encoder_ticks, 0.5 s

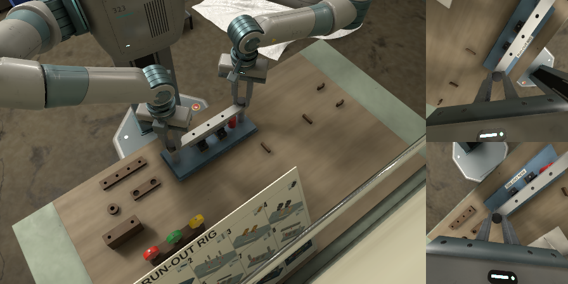R joints 122 22 -120 124 -72 61 129, 464 -75 138, -1 0 -100, 64 77 -1, 27. L joints 87 42 -77 136 96 -99 -126, 425 172 138, 0 0 -100, -64 -77 0, 27. Torso joints 634. Base. Camera 959 -162 977, -46 20 -87, 45 89 -4
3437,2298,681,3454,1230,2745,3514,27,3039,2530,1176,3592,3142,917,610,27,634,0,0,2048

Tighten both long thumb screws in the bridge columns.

3482,2272,625,3453,1264,2687,3943,16,3020,2528,1196,3591,3140,902,155,16,634,0,0,2048
